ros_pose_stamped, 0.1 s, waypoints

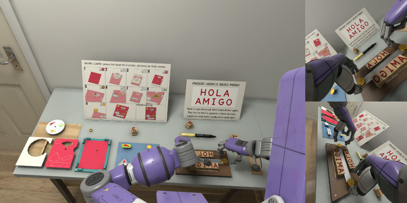R 433 -80 66, 0 0 -100, 71 70 0, 42, tips 15 21 124, 24 78 126, 6 77 125, -10 40 66. L 432 113 67, 1 0 -100, -100 10 -1, 40, tips 15 -21 125, 23 -75 126, 6 -77 125, -10 -40 66. Base. Camera -17 260 894, 67 -1 -74, 4 -100 5
right_pose: {position: {x: 0.4329, y: -0.0801, z: 0.0660}, orientation: {x: -0.386, y: -0.922, z: 0.000, w: 0.000}}
right_gripper: {position: 0.0418}
right_thumb: {thumb_x: 0.0149, thumb_y: 0.0207, thumb_z: 0.1244}
right_index: {index_x: 0.0236, index_y: 0.0778, index_z: 0.1257}
right_middle: {middle_x: 0.0059, middle_y: 0.0771, middle_z: 0.1254}
right_ring: {ring_x: -0.0101, ring_y: 0.0398, ring_z: 0.0661}
left_pose: {position: {x: 0.4324, y: 0.1130, z: 0.0666}, orientation: {x: -0.673, y: 0.740, z: -0.001, w: 0.003}}
left_gripper: {position: 0.0403}
left_thumb: {thumb_x: 0.0147, thumb_y: -0.0207, thumb_z: 0.1245}
left_index: {index_x: 0.0232, index_y: -0.0747, index_z: 0.1258}
left_middle: {middle_x: 0.0062, middle_y: -0.0772, middle_z: 0.1254}
left_ring: {ring_x: -0.0100, ring_y: -0.0401, ring_z: 0.0659}
base: {forward: 0.0000, left: 0.0000, turn_left: 0.000}

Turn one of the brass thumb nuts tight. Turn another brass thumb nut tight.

right_pose: {position: {x: 0.4329, y: -0.0801, z: 0.0600}, orientation: {x: -0.389, y: -0.921, z: -0.001, w: 0.002}}
right_gripper: {position: 0.0350}
right_thumb: {thumb_x: 0.0149, thumb_y: 0.0227, thumb_z: 0.1244}
right_index: {index_x: 0.0236, index_y: 0.0732, index_z: 0.1257}
right_middle: {middle_x: 0.0059, middle_y: 0.0721, middle_z: 0.1254}
right_ring: {ring_x: -0.0101, ring_y: 0.0399, ring_z: 0.0662}
left_pose: {position: {x: 0.4324, y: 0.1130, z: 0.0606}, orientation: {x: -0.669, y: 0.744, z: 0.000, w: 0.000}}
left_gripper: {position: 0.0335}
left_thumb: {thumb_x: 0.0147, thumb_y: -0.0227, thumb_z: 0.1245}
left_index: {index_x: 0.0232, index_y: -0.0693, index_z: 0.1258}
left_middle: {middle_x: 0.0062, middle_y: -0.0723, middle_z: 0.1254}
left_ring: {ring_x: -0.0099, ring_y: -0.0398, ring_z: 0.0642}
base: {forward: 0.0002, left: 0.0005, turn_left: 0.000}
